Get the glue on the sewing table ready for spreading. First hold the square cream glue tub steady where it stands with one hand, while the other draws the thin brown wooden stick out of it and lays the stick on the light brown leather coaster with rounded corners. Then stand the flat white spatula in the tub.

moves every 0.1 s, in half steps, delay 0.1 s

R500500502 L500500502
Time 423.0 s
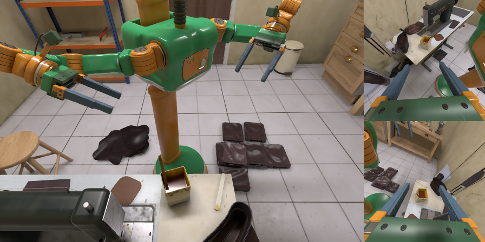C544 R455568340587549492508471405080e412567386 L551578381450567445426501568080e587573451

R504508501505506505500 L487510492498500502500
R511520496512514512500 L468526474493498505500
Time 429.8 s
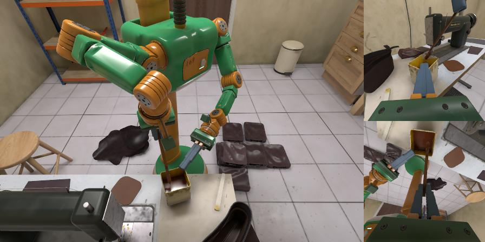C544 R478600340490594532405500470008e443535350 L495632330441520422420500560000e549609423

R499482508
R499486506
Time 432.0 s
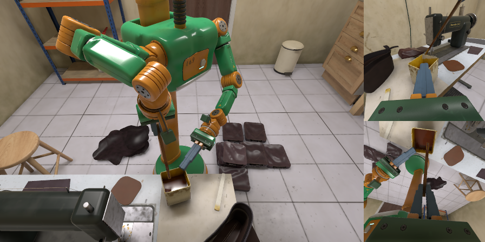C544 R478597341490594532405500470008e443533351 L495632330441520422420500560000e549609423

R462500495488488490500
R446500494484482485500
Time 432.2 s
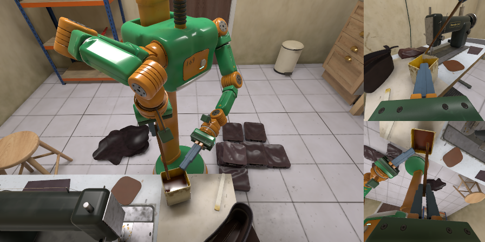C544 R475597340492595529405501468008e441534352 L495632330441520422420500560000e549609423

R441500491480476484500
R437500489478474484500
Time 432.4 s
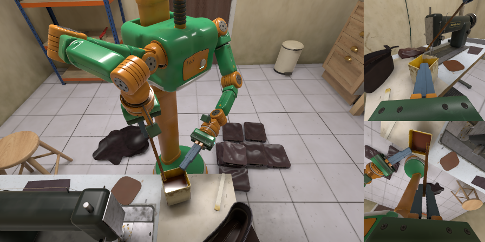C544 R469597339496597523408505461008e433538355 L495632330441520422420500560000e550609423

R435500490478474484500
R435500490478476484500
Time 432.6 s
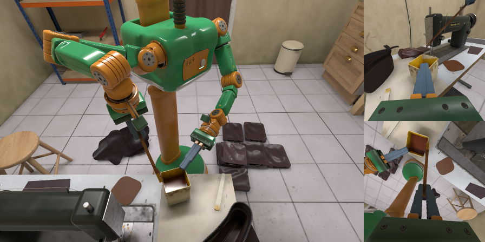C544 R462597338501599515412508453008e426542361 L495632330441520422420500560000e550609423

R433500490477476484500
R435506488477476484500
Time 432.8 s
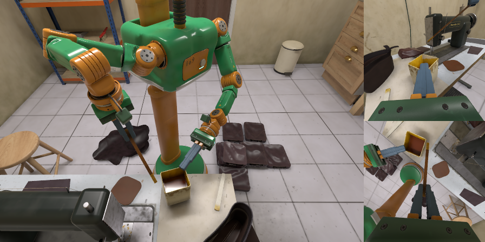C544 R455597336507599508417510445008e420543369 L495632330441520422420500560000e550609423

R439516489478476484500
R447538490480478484500
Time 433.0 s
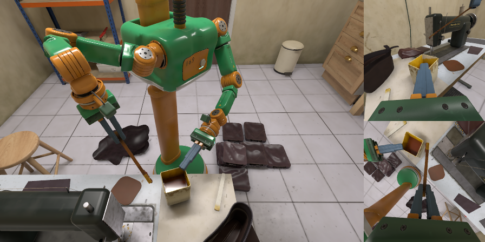C544 R449598335514599501423511437008e417546377 L495632330441520422420500560000e550609423

R455560492478478486500
R463578493478478486500
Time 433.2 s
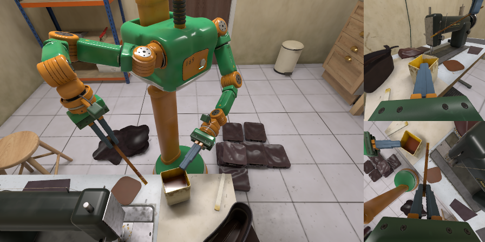C544 R443603334521598495429512430008e414550383 L495632330441520422420500560000e550609423

R467590494480478486500
R467596494480478486500e492560531
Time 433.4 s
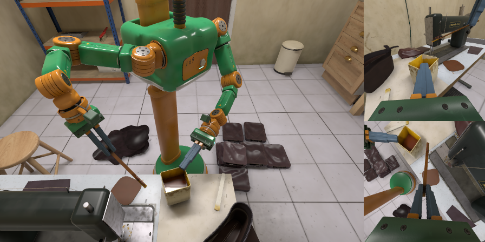C544 R440612333527596490436510424008e413555388 L495632330441520422420500560000e550609423

R467596494478478484500e494566521
R467594494478480484500e501570514
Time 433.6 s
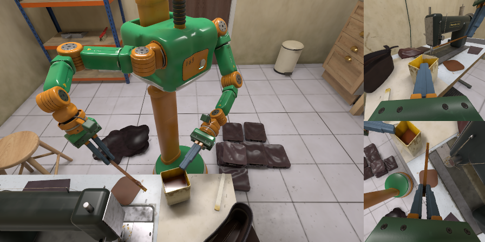C544 R436623333534593486443509418008e412561391 L495632330441520422420500560000e550609423

R467594494480480486500e504562501
R470594497482480489500e504544480
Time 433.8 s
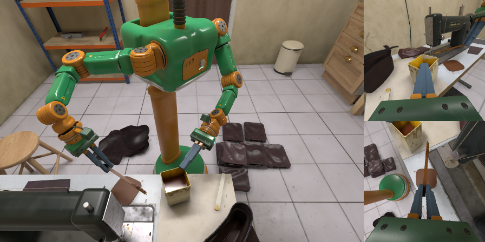C544 R433633332542589482450506414008e412569392 L495632330441520422420500560000e550609423

R470588497483482491500e505540472
R474574497487488494500
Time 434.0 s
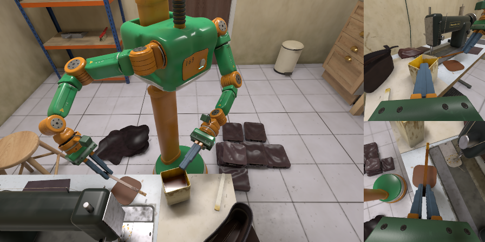C544 R431643332549585480457503410008e412574391 L495632330441520422420500560000e550609423

R482560499491492496500
R492544501
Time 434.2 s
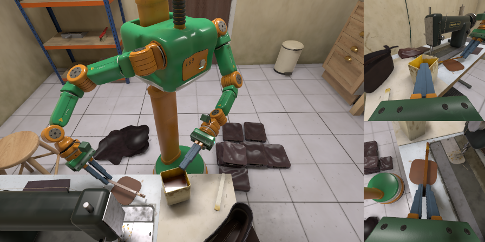C544 R428651331553582478461501408008e413579388 L495632330441520422420500560000e550609423

R498528502
R500514500
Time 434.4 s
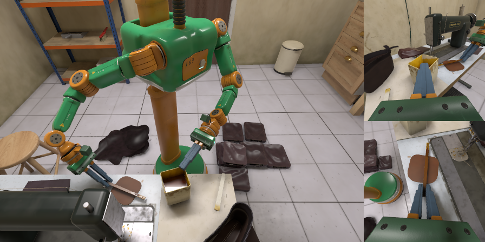C544 R428655331553582478462500407008e414583386 L495632330441520422420500560000e550609423

R500504500500500502522
hold
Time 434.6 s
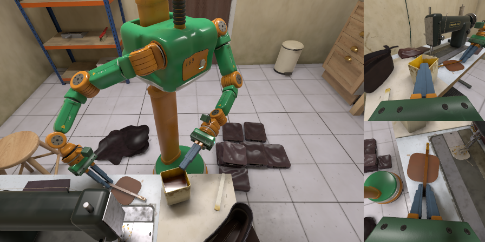C544 R428656331553582478462500407008e415584386 L495632330441520422420500560000e550609423

R500498502
hold
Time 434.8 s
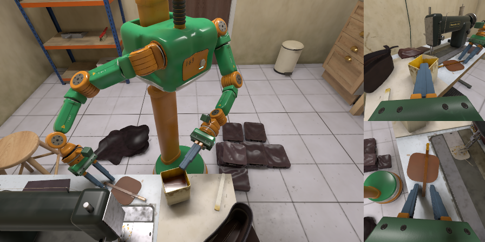C544 R428656331553582478462499407030e415584386 L495632330441520422420500560000e550609423

hold
hold
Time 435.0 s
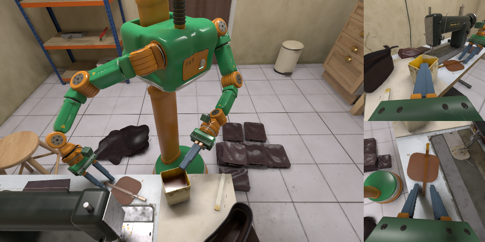C544 R428656331553582478462499407030e415584386 L495632330441520422420500560000e550609423

hold
hold
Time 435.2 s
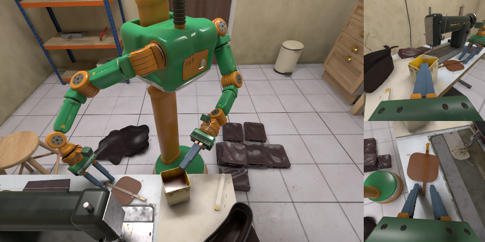C544 R428656331553582478462499407030e415584386 L495632330441520422420500560000e550609423

R502500500
hold
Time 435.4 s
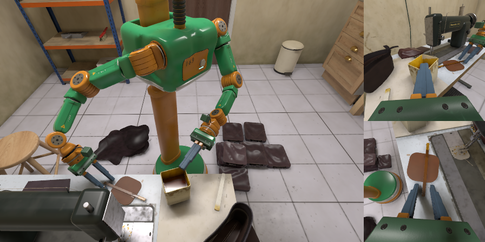C544 R428656331553582478462499407030e415584386 L495632330441520422420500560000e550609423

hold
hold
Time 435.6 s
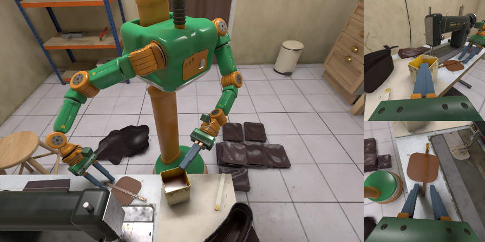C544 R428656331553582478462499407030e415584386 L495632330441520422420500560000e550609423

hold
hold
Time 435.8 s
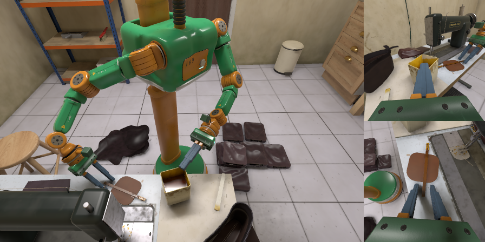C544 R428656331553582478462499407030e415584386 L495632330441520422420500560000e550609423

hold
hold
